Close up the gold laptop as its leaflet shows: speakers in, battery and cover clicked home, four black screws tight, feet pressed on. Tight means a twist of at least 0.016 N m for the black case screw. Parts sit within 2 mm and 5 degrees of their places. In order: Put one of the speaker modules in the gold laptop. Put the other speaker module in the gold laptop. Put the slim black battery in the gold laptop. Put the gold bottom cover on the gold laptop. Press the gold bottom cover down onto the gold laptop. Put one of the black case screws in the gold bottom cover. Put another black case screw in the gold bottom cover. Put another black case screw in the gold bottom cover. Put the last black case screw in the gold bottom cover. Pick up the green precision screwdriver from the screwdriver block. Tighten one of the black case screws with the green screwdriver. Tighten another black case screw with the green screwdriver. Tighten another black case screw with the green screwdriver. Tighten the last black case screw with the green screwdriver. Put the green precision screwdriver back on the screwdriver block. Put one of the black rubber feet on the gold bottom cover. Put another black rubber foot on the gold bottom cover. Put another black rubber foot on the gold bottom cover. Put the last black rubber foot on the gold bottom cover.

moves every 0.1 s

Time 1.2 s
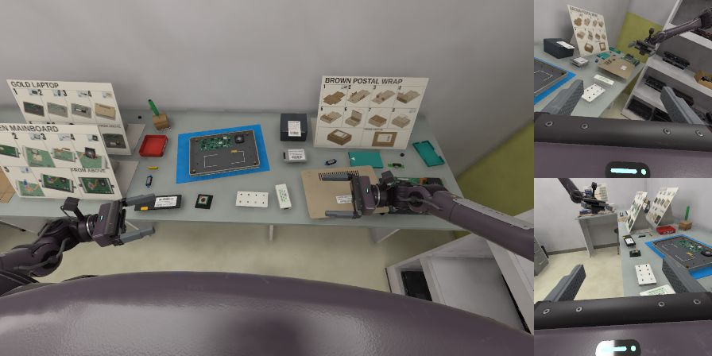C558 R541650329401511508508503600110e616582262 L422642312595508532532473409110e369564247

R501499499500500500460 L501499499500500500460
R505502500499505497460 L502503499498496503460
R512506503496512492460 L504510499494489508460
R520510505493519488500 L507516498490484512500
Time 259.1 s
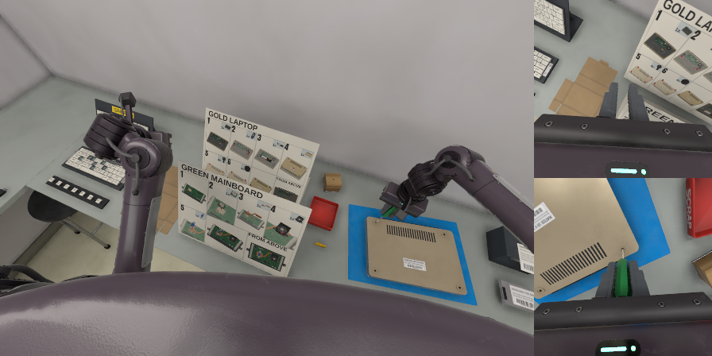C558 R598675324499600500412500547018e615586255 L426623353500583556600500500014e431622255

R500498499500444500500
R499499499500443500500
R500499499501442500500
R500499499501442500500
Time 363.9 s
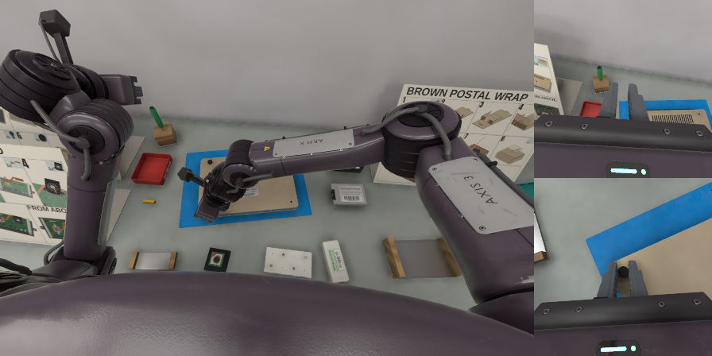C558 R450652319451586512524500597015e554564306 L427579355500562578600500500014e412612269

hold
R501495499
R501492499
R501494499
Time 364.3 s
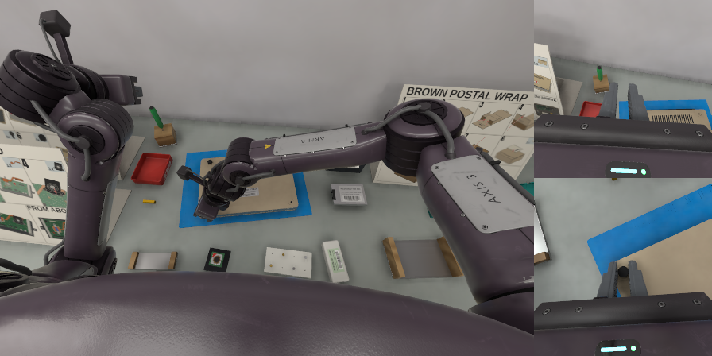C558 R451650319451586512524500597015e555563307 L427579355500562578600500500014e412612269

hold
R501502499
R501506499
R501508499
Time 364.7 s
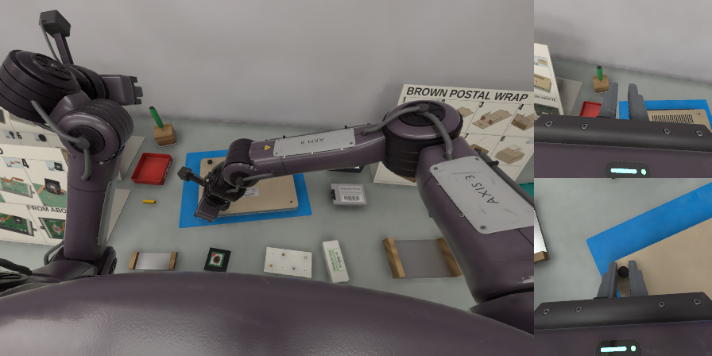C558 R451652319451586512524500597015e555563306 L427579355500562578600500500014e412612269

R500508499
R501507499
R501510499
R501511499
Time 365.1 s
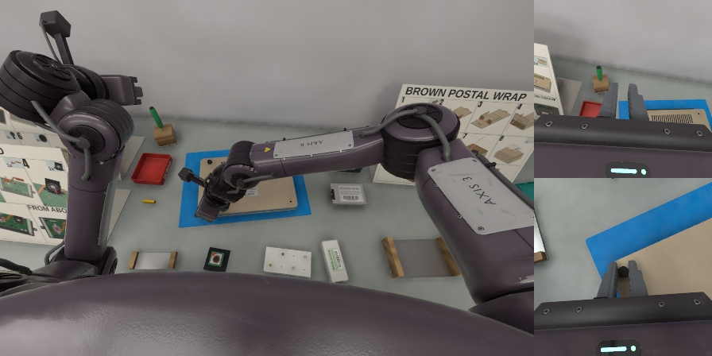C558 R450652320450586513524500597015e554564307 L427579356500562579600500500014e412612270

hold
hold
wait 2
R501505499
R501499499
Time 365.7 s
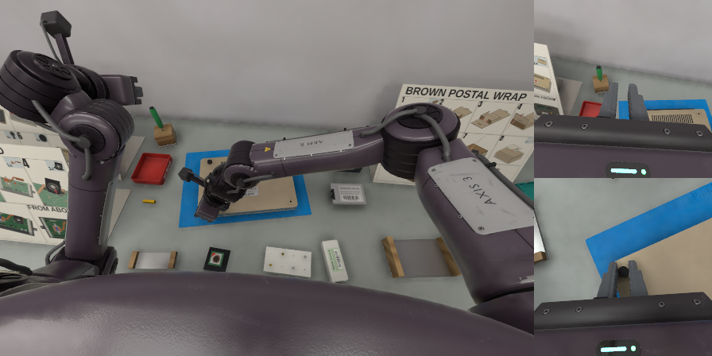C558 R450652320450586513524500597015e554564307 L427579356500562578600500500014e412612270

R501498498
hold
hold
hold
